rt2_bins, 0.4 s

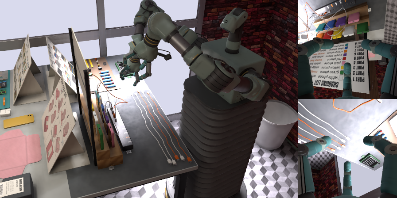R 375 -386 178, 1 -27 -96, 6 -96 27, 72, tips 0 -44 146, 38 22 146, -38 22 146. L 535 -11 473, 24 -28 -93, 2 96 -29, 62, tips 0 39 140, 34 -19 141, -34 -19 140. Base. Camera 1034 944 1116, -41 -70 -59, -87 49 3

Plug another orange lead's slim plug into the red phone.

0 128 129 130 127 127 133 143 128 134 128 123 125 128 134 125 128 125 126 123 129 128 125 161 128 123 125 123 131 123 134 131 123 128 128 128
